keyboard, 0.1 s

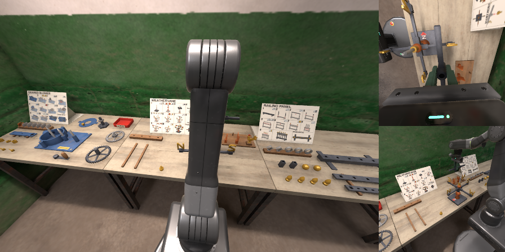R 146 410 615, -1 100 1, 7 -1 100, 21. Base. Head 7 38. Camera 736, 0 61 79, 100 0 0

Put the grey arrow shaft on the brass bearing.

> a8 r1 s17 x20
